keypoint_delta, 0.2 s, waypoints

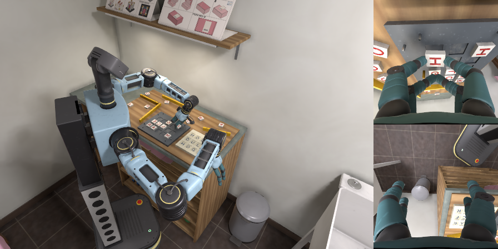R 143 804 628, 0 100 0, -83 0 55, 112, tips 19 -66 131, 19 66 131, -19 66 131, -19 -66 131. L -22 902 1098, -38 90 21, -61 -8 -79, 27, tips 19 21 130, 19 -22 131, -19 -5 125, -19 5 125. Base. Camera 967, 3 64 77, 100 -5 0

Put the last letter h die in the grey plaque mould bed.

R500500500500500500500500500t500500500i500500500m500500500r500500500 L500511501508500511490498488t500472487i500542476m500522486r500478485 B500500500
